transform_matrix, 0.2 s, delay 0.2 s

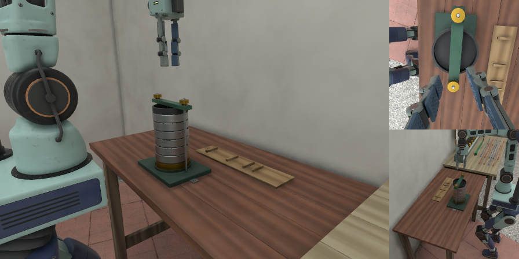R 399 107 381, 1 -1 -100, 95 31 0, 42. Base. Camera -24 -561 373, 59 76 -27, 79 -62 -2
matrix: -0.309 0.951 0.006 0.399 0.951 0.309 -0.010 0.107 -0.011 0.002 -1.000 0.381; gripper: 0.042
base: 0.000 0.000 0.000

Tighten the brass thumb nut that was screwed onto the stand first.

matrix: -0.567 0.824 0.008 0.401 0.824 0.567 -0.003 0.161 -0.007 0.005 -1.000 0.374
